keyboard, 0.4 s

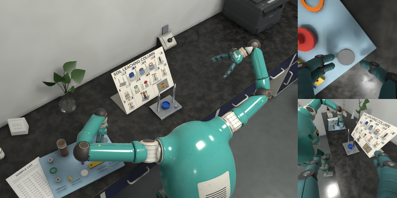R 458 1322 1393, -80 55 -25, -32 -4 95, 126, tips 0 -75 146, 12 74 147, -12 74 147. L -238 1613 1064, -1 100 0, 25 0 97, 57, tips 0 37 136, 12 -37 137, -12 -37 137. Base. Camera 2467, 2 76 65, 100 -2 0

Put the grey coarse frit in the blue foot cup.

L> f14 s2 l1 x8 thumb 0 -2 -1 index 0 2 -2 middle 0 2 -2
